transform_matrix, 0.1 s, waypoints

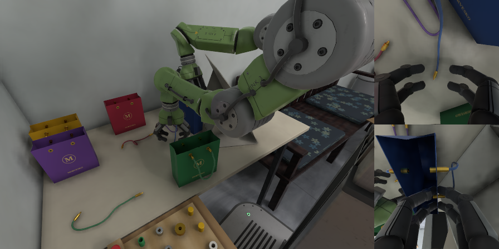R 465 -6 141, -31 1 -95, -4 -100 0, 0, tips 18 -5 146, 18 7 146, -18 7 146, -18 -5 146. L 440 149 27, 0 0 -100, -71 -70 0, 43, tips 18 30 130, 18 -29 131, -18 -30 130, -18 29 131. Base. Camera -17 477 509, 60 -54 -59, -67 -74 -2
right matrix: 0.949 -0.041 -0.314 0.465 -0.039 -0.999 0.015 -0.006 -0.314 -0.002 -0.949 0.141; gripper: 0.000; thumb: 0.018 -0.005 0.146; index: 0.018 0.007 0.146; middle: -0.018 0.007 0.146; ring: -0.018 -0.005 0.146
left matrix: 0.700 -0.714 -0.004 0.440 -0.714 -0.700 0.000 0.149 -0.003 0.002 -1.000 0.027; gripper: 0.043; thumb: 0.018 0.030 0.130; index: 0.018 -0.029 0.131; middle: -0.018 -0.030 0.130; ring: -0.018 0.029 0.131
base: 0.000 0.000 0.000

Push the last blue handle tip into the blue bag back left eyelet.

right matrix: 0.950 -0.048 -0.309 0.464 -0.046 -0.999 0.012 -0.006 -0.310 0.002 -0.951 0.141; thumb: 0.018 0.010 0.138; index: 0.018 -0.016 0.134; middle: -0.018 -0.014 0.134; ring: -0.018 0.016 0.135
left matrix: 0.687 -0.726 -0.005 0.440 -0.726 -0.687 0.000 0.148 -0.003 0.003 -1.000 0.024; gripper: 0.040; thumb: 0.018 0.028 0.130; index: 0.018 -0.027 0.131; middle: -0.018 -0.029 0.130; ring: -0.018 0.027 0.131
base: -0.001 0.000 0.000
